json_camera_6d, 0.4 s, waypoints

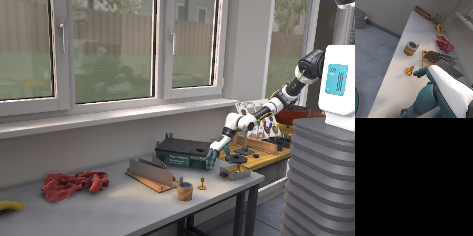R 206 222 1494, 7 98 16, -90 13 -42, 96, tips 15 -12 123, 24 103 125, 7 106 125, -10 40 66, -22 39 60. Base. Camera 1394, 4 -97 -22
{"arm": {"position": [0.206, 0.222, 1.494], "rotation": [0.436, 0.116, -0.892, -0.897, 0.131, -0.422], "gripper": 0.096, "thumb": [0.015, -0.012, 0.123], "index": [0.024, 0.103, 0.125], "middle": [0.007, 0.106, 0.125], "ring": [-0.010, 0.040, 0.066], "little": [-0.022, 0.039, 0.060]}, "base": [0.000, 0.000, 0.000]}

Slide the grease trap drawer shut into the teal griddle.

{"arm": {"position": [0.205, 0.220, 1.492], "rotation": [0.741, 0.037, -0.670, -0.661, 0.212, -0.720], "gripper": 0.096, "thumb": [0.015, -0.012, 0.123], "index": [0.024, 0.105, 0.124], "middle": [0.007, 0.107, 0.125], "ring": [-0.010, 0.040, 0.066], "little": [-0.021, 0.039, 0.059]}, "base": [0.000, 0.000, 0.000]}
